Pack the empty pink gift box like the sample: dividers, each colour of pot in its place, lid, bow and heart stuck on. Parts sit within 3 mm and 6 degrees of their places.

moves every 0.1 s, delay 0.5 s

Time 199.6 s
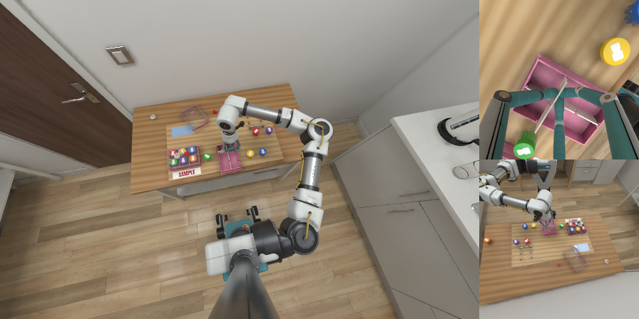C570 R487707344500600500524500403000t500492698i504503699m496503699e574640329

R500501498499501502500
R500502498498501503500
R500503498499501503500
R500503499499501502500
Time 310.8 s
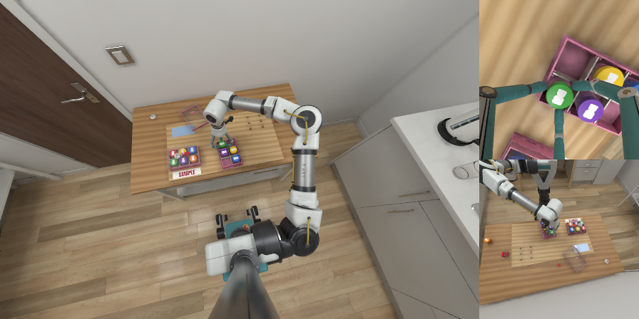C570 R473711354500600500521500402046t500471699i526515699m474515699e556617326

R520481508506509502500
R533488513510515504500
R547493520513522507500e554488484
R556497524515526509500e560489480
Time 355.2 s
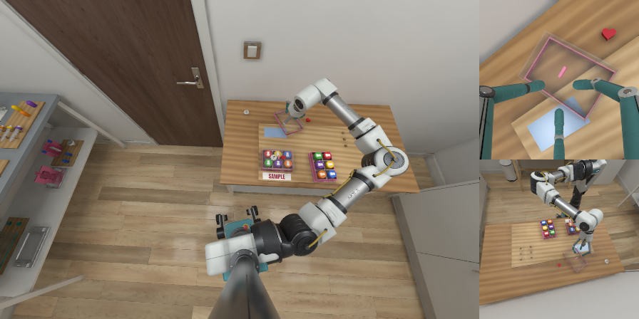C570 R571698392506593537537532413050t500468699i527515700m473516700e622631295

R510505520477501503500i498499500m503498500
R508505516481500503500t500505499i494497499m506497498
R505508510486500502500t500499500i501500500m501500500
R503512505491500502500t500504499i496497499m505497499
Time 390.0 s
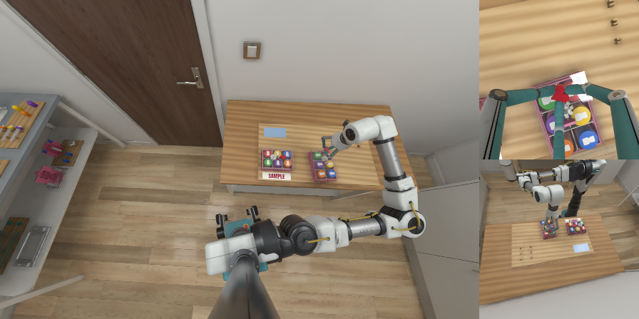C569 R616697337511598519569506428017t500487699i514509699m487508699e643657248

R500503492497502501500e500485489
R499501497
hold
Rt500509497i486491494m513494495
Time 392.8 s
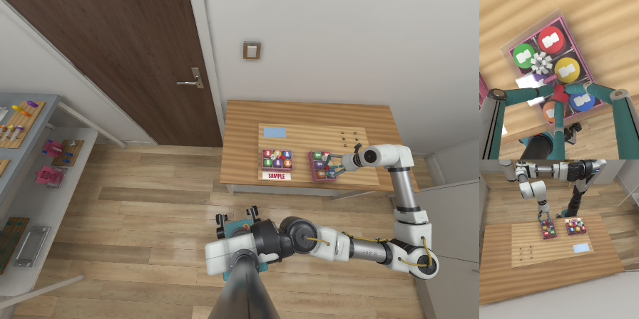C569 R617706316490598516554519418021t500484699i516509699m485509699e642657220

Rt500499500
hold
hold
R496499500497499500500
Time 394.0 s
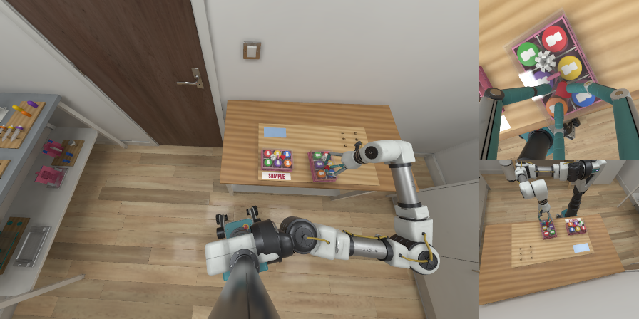C569 R615703316490599511554515417027t500480700i517509699m483510699e643656225

R500503499i500501501
hold
hold
hold
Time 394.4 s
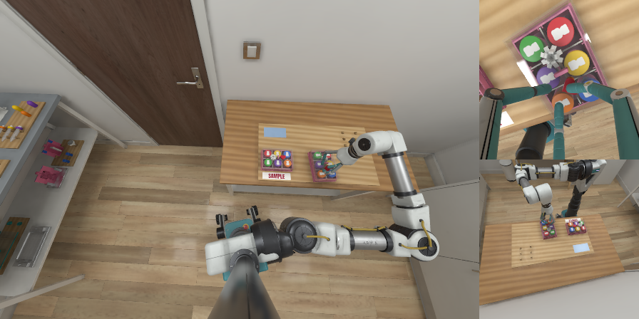C569 R612704316491600501555505416027t500480700i517509699m483510699e644653233

hold
Ri502502502
hold
Ri502502503
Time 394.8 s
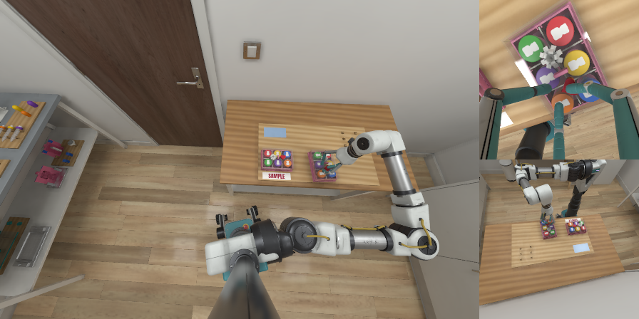C569 R612704317491600500554505416026t500480700i516509698m483510699e644653234

Ri503503503
hold
hold
hold
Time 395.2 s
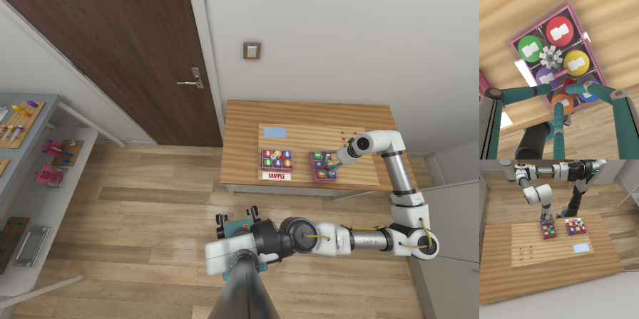C569 R613704317491600500555505416026t500480700i516509698m483510699e644653234

R498499498i504503503
R496495498i504504503
R496490498
R497486499e500502505
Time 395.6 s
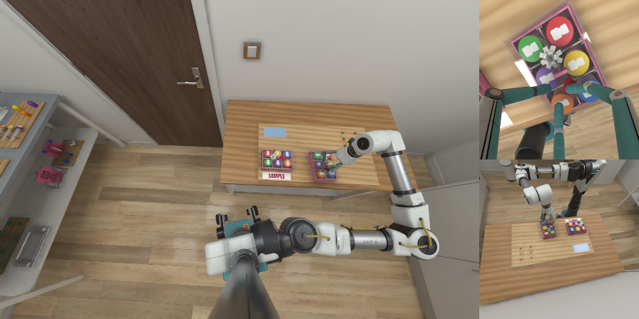C569 R613704317491600500555505416026t500480700i516509699m483510699e644653234

R498487499i501501500
Ri498498498
hold
hold
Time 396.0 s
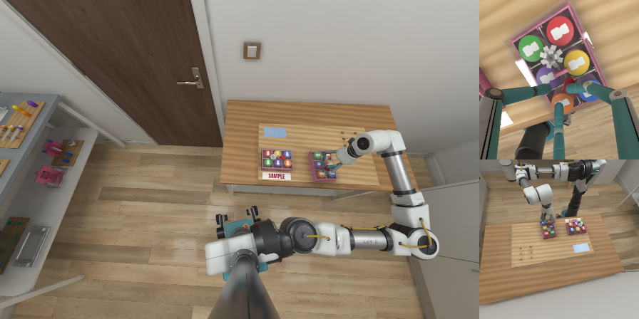C569 R612704317491600500555505416026t500480700i517509700m483510699e644653234

Ri499499499
R499498499
R499497499t500497500i502501500m498502500
R499492499t500492500i508504500m493504500
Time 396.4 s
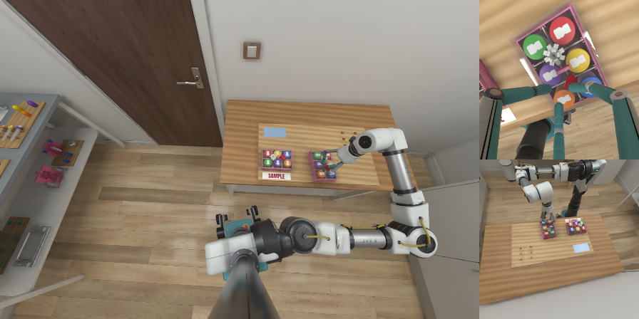C569 R612701316491600500555505416028t500480700i519512701m483510699e644654235

R499484499501500499500t500487500i512507500m488507500e500491499
R498471499504500495500t500484500i515508500m485508500e500485498
R497460498507500491500t500483500i515509500m485509500e499480499
R496456498511500486500t500483500i515509500m485509500e499479494
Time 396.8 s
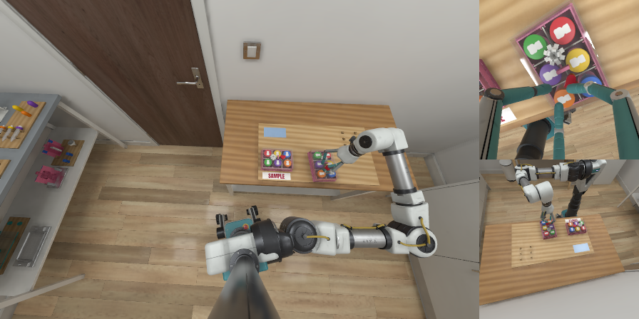C569 R611701316491600500555505416026t500480700i517510699m483510699e644654235

R495458498514500483500t500483500i516509500m485509500e498479492
R495466499513501484500t500488500m489506500e498481491
R496475499511501487500e498485492
R497485499507500492500e498490494
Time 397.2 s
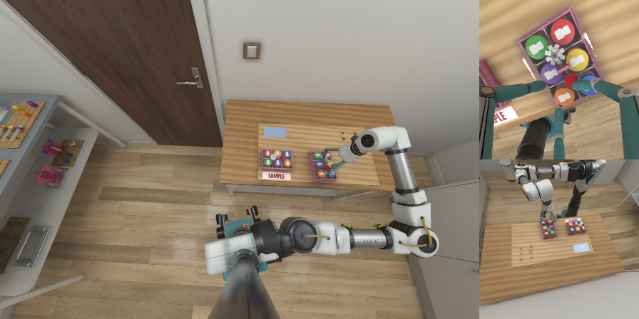C569 R611697316492600501555505416053t500467700i528517699m471516700e644652235

hold
R499496499501500498500
R499498499
hold
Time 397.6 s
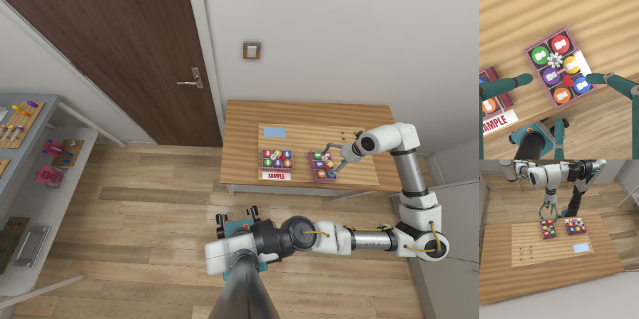C569 R612684317508599513555507417096t500445700i547527700m453527700e643646234

hold
hold
hold
hold
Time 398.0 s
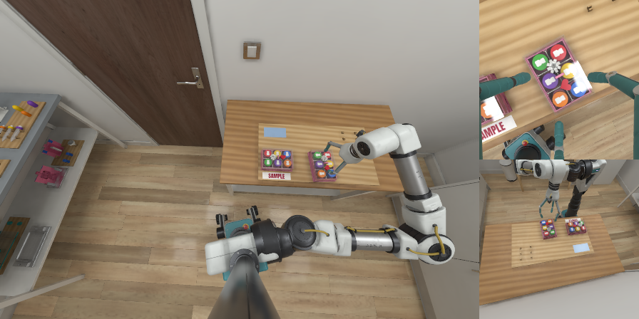C569 R612681318515597519556508417099t500444700i549528699m452528700e643643233

hold
hold
hold
hold
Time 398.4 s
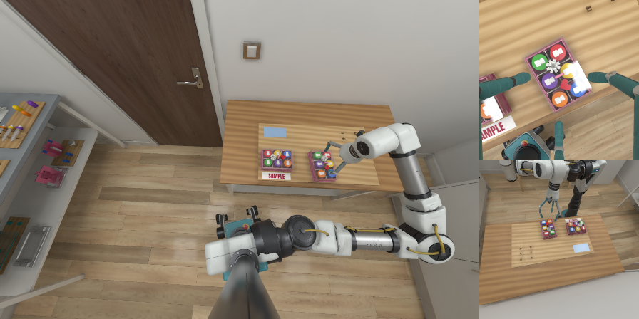C569 R612681318515597519555507417099t500444700i549528699m452528700e643643234

hold
hold
hold
hold
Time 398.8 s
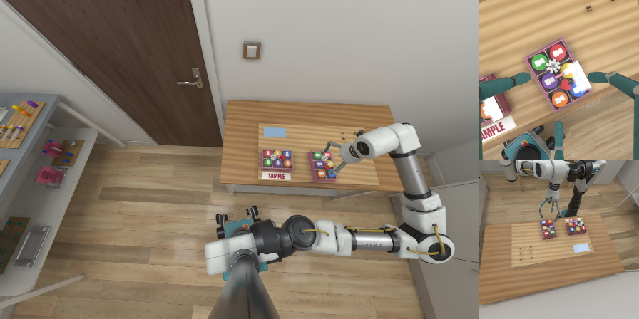C569 R612681318515597519555507417099t500444700i549528699m452528700e643643234

hold
hold
hold
hold
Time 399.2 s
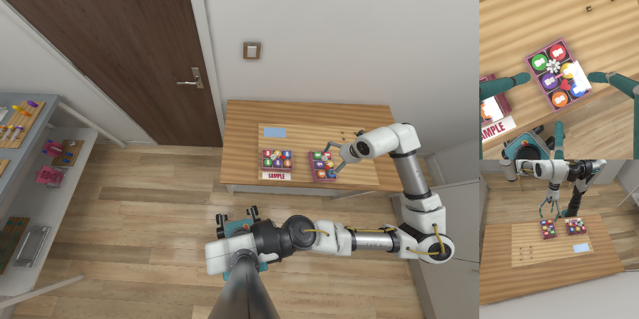C569 R612681318515597519555507417099t500444700i549528699m452528700e643643234

hold
hold
hold
hold
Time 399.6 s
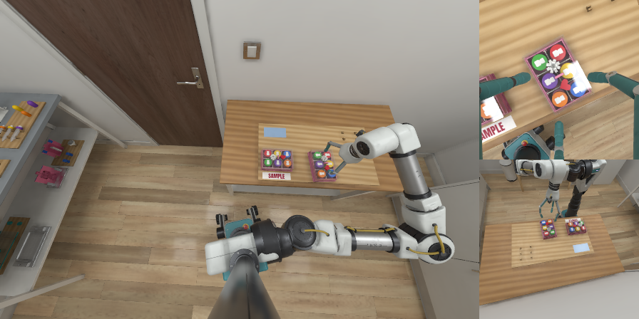C569 R612681318515597519555507417099t500444700i549528699m452528700e643643234

done
